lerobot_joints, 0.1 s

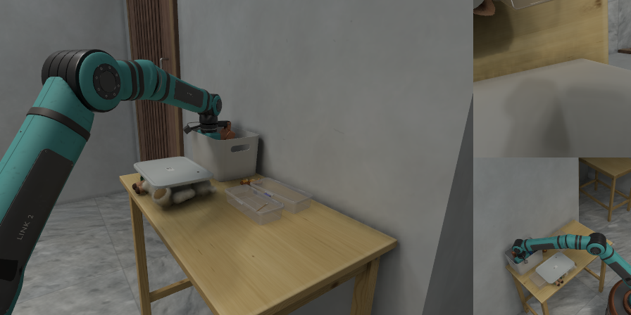R joints 23 34 71 1 76 35, 902 -353 33, -1 2 -100, 85 53 0, 108. Base. Camera -204 -440 370, 96 -2 -28, -2 -100 1
{"j1.pos": 23.0, "j2.pos": 33.9, "j3.pos": 70.7, "j4.pos": 0.9, "j5.pos": 75.9, "j6.pos": 35.1, "grip.pos": 98, "forward.pos": 0.0, "left.pos": 0.0, "turn_left.pos": 0.0}

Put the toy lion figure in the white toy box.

{"j1.pos": 23.0, "j2.pos": 33.7, "j3.pos": 69.7, "j4.pos": 0.9, "j5.pos": 77.1, "j6.pos": 35.1, "grip.pos": 98, "forward.pos": 0.0, "left.pos": 0.0, "turn_left.pos": 0.0}
